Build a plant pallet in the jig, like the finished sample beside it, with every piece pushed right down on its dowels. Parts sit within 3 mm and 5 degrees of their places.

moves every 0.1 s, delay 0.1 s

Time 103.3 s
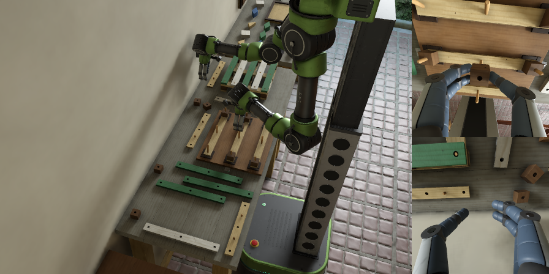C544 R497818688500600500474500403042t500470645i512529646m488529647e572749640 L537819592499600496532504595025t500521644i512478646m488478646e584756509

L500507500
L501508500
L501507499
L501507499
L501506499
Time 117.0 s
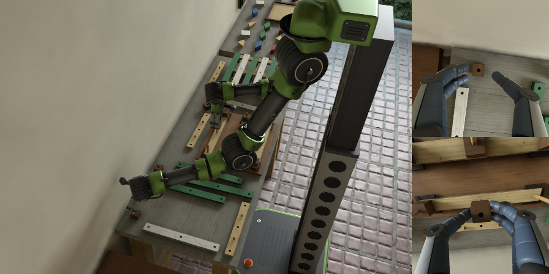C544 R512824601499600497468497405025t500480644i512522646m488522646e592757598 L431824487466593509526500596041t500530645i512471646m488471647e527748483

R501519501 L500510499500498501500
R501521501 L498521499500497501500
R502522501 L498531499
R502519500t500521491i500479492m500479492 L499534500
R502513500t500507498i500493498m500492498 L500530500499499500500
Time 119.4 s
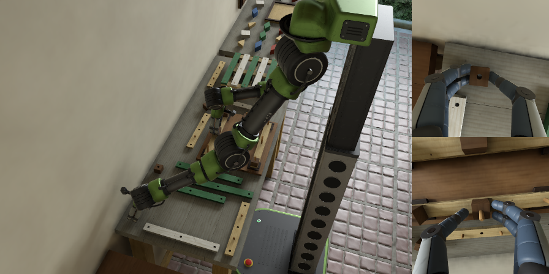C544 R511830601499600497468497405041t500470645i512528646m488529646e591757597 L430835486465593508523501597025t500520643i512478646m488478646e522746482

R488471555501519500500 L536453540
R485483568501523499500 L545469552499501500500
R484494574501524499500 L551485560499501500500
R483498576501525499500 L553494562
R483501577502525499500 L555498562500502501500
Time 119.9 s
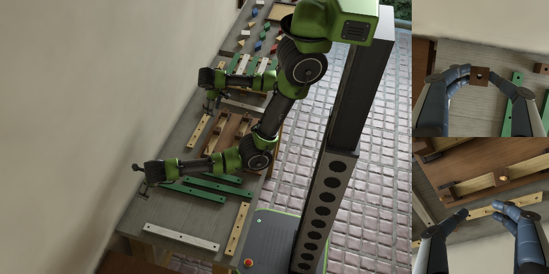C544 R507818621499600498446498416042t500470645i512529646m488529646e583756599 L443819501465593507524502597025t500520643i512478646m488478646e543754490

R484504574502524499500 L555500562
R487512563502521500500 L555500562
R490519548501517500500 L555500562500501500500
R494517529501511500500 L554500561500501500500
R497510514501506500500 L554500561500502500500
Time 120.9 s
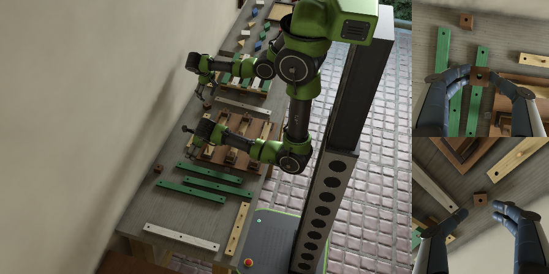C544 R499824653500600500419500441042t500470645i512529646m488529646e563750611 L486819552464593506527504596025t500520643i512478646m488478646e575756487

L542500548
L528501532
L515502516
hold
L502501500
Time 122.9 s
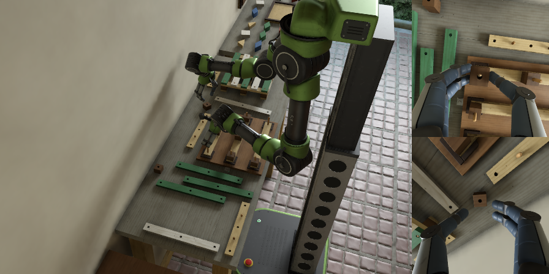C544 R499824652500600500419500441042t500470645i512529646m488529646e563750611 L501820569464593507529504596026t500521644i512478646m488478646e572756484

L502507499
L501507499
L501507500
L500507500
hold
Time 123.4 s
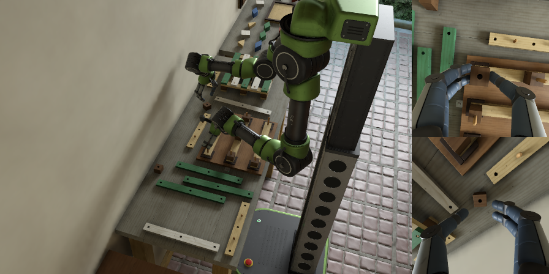C544 R499824652500600500419500441042t500470645i512529646m488529646e563750611 L501823569464593507529504595026t500521644i512478646m488478646e572756484

hold
L501501499
hold
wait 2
L501505499
R501501499 L501512499
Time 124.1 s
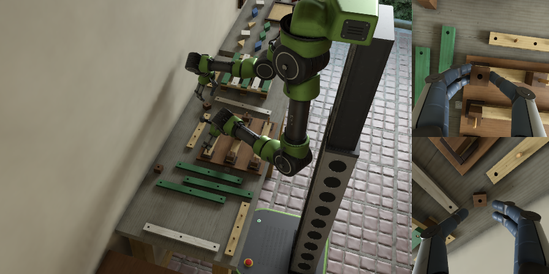C544 R499824652500600500419500441042t500470645i512529646m488529646e563750611 L501824569464593507529504595026t500521644i512478646m488478646e572756485

R501510499500501500500 L501518500
R502521499500502500500 L500521500
R501530499 L501521500
R502533499 L500519500t500479492i500521492m500521492
R501529500 L501512499t500493498i500507498m500507498
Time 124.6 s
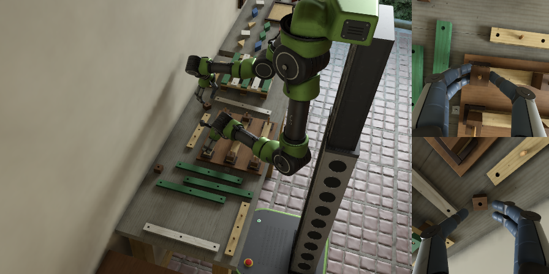C544 R499830652500600500418500442042t500470645i512529646m488529646e562749612 L501830569464593507529504595026t500521644i512478646m488478646e571756486

R502522499t500504500i500497500m500497500 Lt500501500i500499500m500499500
R501514500t500511500i500489500m500489500 L501500500t500502500i500498500m500498500
Rt500511500m500489500 Lt500503500i500497500m500497500
R501503499t500504499i500497500m500497500 L501498500t500503500i500497500m500497500
Rt500513495i500491497m500491497
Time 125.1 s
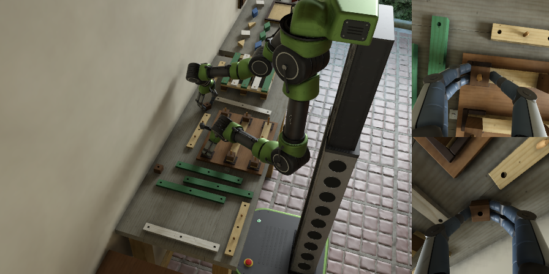C544 R499839652500600500418500442029t500477646i512522647m488522647e558747613 L501833569464593507529504595032t500524644i512476646m488475646e571756486

Rt500526487i500481492m500481492 Lt500502500i500498500m500498500
Rt500531483i500475489m500475489 Lt500502500i500498500m500498500
Rt500529485 Lt500503501
Rt500529486i500473489m500473489
R501490499500499500500 L500489498t500502501i500499501m500499501
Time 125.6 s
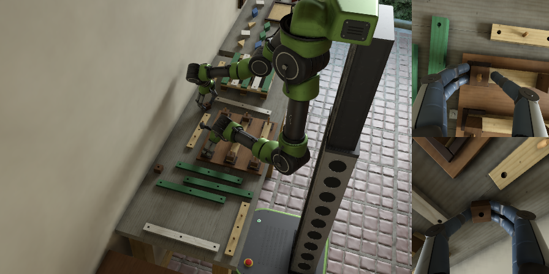C544 R499839652500600500418500442025t500480643i512522646m488522646e558747613 L501833569464593507529504595038t500528645i512472646m488472646e571756486

R503473499500497500500 L498471497m500499500
R510454495500493501500 L486459487t500501500m500499500
R522441489500489501500 L468459472500501500500
R538441481500486501500 L451470457
R553451473499485500500 L440481447501501499500
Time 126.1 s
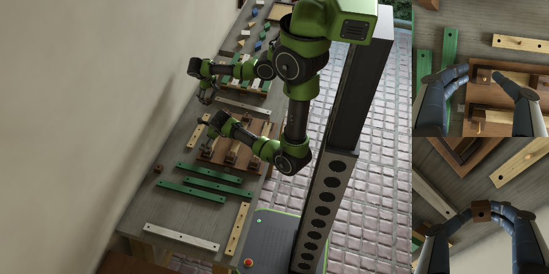C544 R501828651499600500422499437025t500480643i512522646m488522646e566751610 L497823566464593507530504595042t500530645i512471647m488471647e573756485

R565466467499484500500 L434490444
R571481464499484500500 L433496442501501500500
R575491462499484500500 L432498442501501500500
R576497462499484500500 L433499442
R576499462499484500500 L433499442
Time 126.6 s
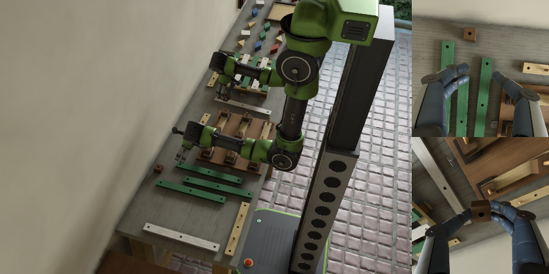C544 R525814639499600499437498422025t500480643i512522646m488522646e597757598 L471819544465593510531502595042t500530645i512471647m488471647e566757492

R576500462499484500500 L433499442500501500500
R575500462499484501500 L436499445500501500500
R575502462499484501500 L442499450
R570505464499485500500 L456499462500500500500
R563511469499486500500 L474499477500500500500
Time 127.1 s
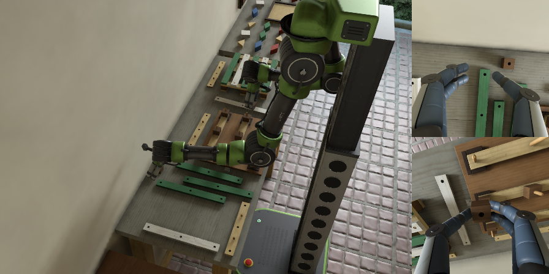C544 R556815624498600497456497410025t500480643i512522646m488522646e632749589 L445819522466593511533500594042t500530645i512471647m488471647e544754494

R547513478499490500500
R529511488
R512507495
R503503498500499500500
Rt500528487i500472488m500472488
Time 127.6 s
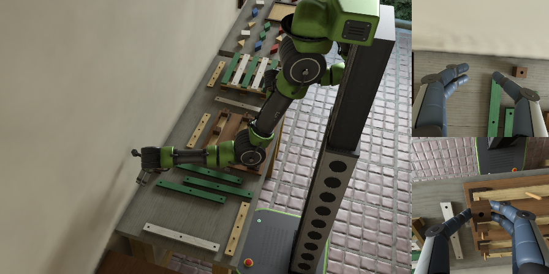C544 R573819615499600496468496405025t500480643i512522646m488522646e651739593 L438818516466593512533500594042t500530645i512471647m488471647e536752492

hold
R501500500 L501499499
hold
hold
hold
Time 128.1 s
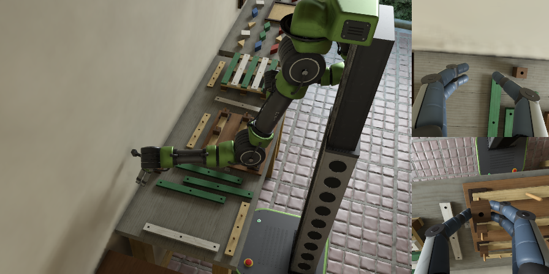C544 R573819615499600496469496405025t500480643i512522646m488522646e651739594 L438818516466593511533500594042t500530645i512471647m488471647e537752492

hold
R502500500
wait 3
R501500500
R500502501500501500500
R500504502500502500500
R500506502
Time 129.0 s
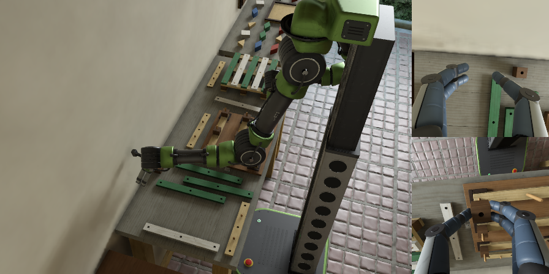C544 R574819615499600496469496405025t500480643i512522646m488522646e651739593 L438818516466593511533500594042t500530645i512471647m488471647e537752492

R500507501
R501507500
R501507500
R501507500
R501506500t500527488
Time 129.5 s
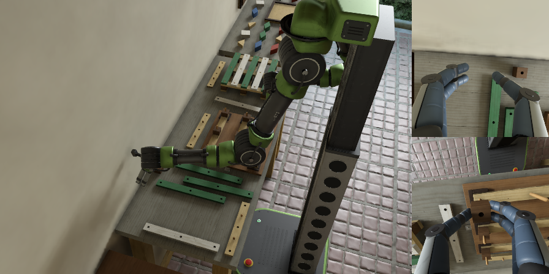C544 R573822616499600496467496406025t500480643i512522646m488522646e650740592 L438818516466593511533500594042t500530645i512471647m488471647e537752492

hold
hold
hold
R501506500 L507499499
R501513500 L512499498
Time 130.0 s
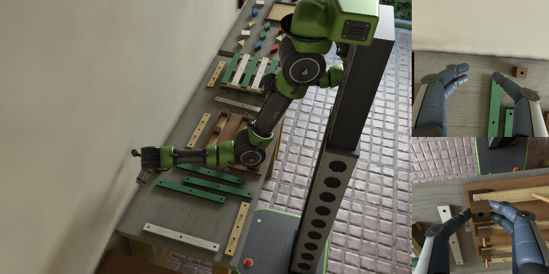C544 R573824616499600496467496406025t500479644i512522646m488522646e650740592 L438818516466593511533500594042t500530645i512471647m488471647e537752492

R501519500 L512499497
R501521500
R501521500
R501520500t500521492i500479492m500479492
Rt500507498i500492498m500492498
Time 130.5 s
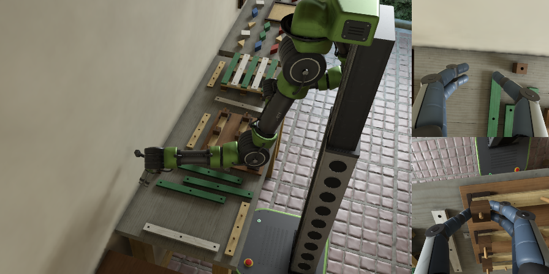C544 R573831616499600496467496406025t500479644i512522646m488522646e648741593 L441818515466593511533500594042t500530645i512471647m488471647e540753492

R501506500t500499500i500501500m500501500
R501500500t500498500i500502500m500502500
Rt500497500i500503500m500503500
Rt500497500i500503500m500503500
R501496500500501500500t500499500i500501500m500501500
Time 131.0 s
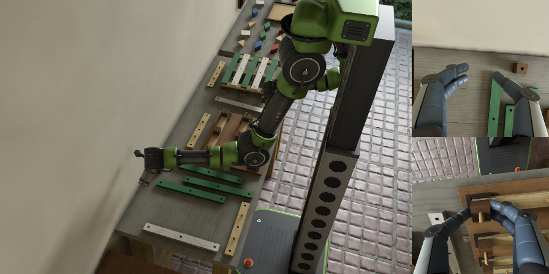C544 R573833616499600496467496406032t500476644i512525646m488525646e647742593 L441818515466593511533500594042t500530645i512471647m488471647e540753492

R501480500499503500500t500499500i500501500m500501500
R498464498499507500500t500499501
R484458492497518501500t500498501i500501500m500501500
R467463484496529501500t500498501
R448476479494536503500
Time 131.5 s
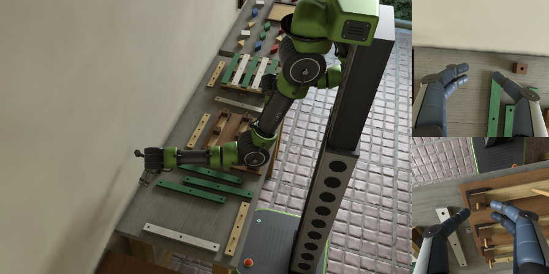C544 R571823615498600495457494410036t500473645i512526646m488526647e648741592 L441818515466593511533500594042t500530645i512471647m488471647e540753492

R436486477494536505500
R427494479493532509500
R423497481493528512500
R422499482493527514500
R422499482493529514500
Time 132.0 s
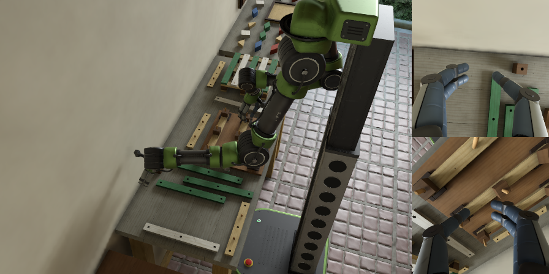C544 R544819606484598490423481439037t500473645i512527646m488527647e627752597 L441818515466593511533500594042t500530645i512471647m488471647e540753492

R422499480491532513500 L502499500
R421499480490535511500
R423499480489538507500
R425499481489540503500
R430499482490542499500
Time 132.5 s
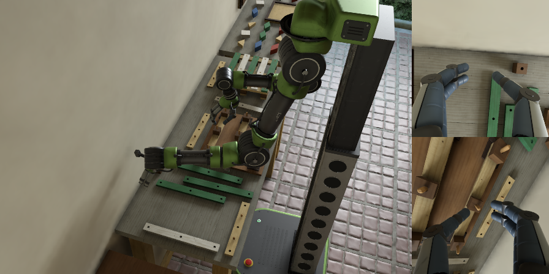C544 R511819598465593491408464483037t500473645i512527646m488527647e604756598 L441818515466593511533500594042t500530645i512471647m488471647e540753492

R435498484491541495500
R444498488493538492500
R454498492495532490500
R471498496498521492500
R486498498499511496500
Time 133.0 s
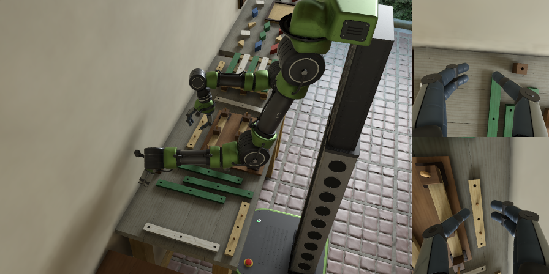C544 R487818592470596500411472536037t500473645i512527646m488527647e576755598 L441818515466593511533500594042t500530645i512471647m488471647e540753492

hold
R501499500
hold
R501500501500500500500
hold
